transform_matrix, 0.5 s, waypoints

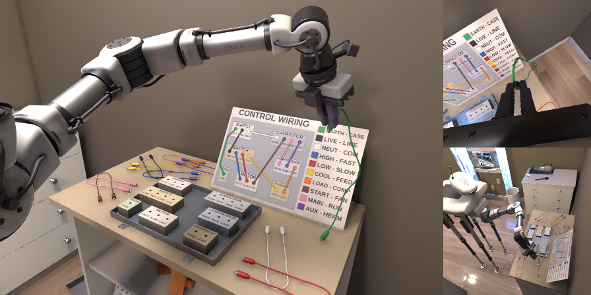R 815 -298 351, 48 -16 -86, -32 -95 0, 11. Base. Camera 126 -439 560, 78 49 -39, 53 -85 1
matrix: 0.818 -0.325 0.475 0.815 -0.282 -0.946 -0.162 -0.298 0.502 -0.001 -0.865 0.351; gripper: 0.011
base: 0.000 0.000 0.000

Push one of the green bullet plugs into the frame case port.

matrix: 0.772 -0.012 0.635 0.829 -0.006 -1.000 -0.011 -0.299 0.636 0.005 -0.772 0.466; gripper: 0.000
